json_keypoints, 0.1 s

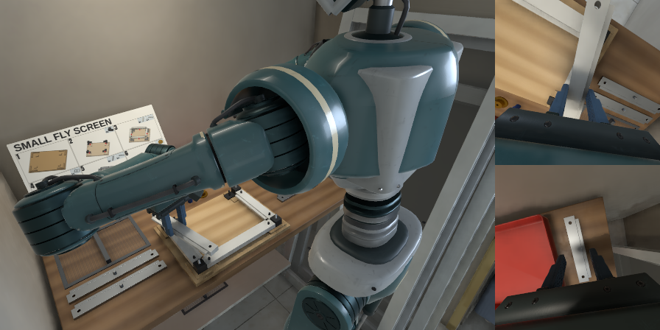R 644 -280 892, 26 -3 -97, -13 -99 0, 45. L 368 245 907, 0 1 -100, -11 99 1, 33. Base. Camera -208 524 1479, 61 -58 -54, -71 -71 -4
{"right": {"points": [612.6, -276.4, 1007.7, 648.1, -248.2, 891.9, 639.4, -312.5, 891.8]}, "left": {"points": [368.0, 244.9, 1027.3, 364.9, 271.8, 907.5, 370.8, 219.1, 907.2]}, "base": [0.0, 0.0, 0.000]}

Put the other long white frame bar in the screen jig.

{"right": {"points": [612.6, -276.7, 1007.7, 648.1, -248.4, 892.0, 639.4, -312.7, 891.8]}, "left": {"points": [394.1, 202.9, 1027.3, 381.8, 221.3, 907.4, 405.7, 185.5, 907.2]}}
